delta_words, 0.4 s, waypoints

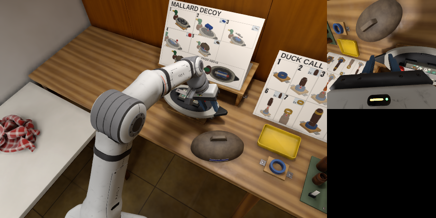R 123 749 549, 35 93 -10, -84 36 40, 38. Base. Camera 900, -7 80 59, 100 9 0

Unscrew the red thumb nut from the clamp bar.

R left 10 up 4 away 40 tipaway 13 cw 39 tipleft 6 B500500500
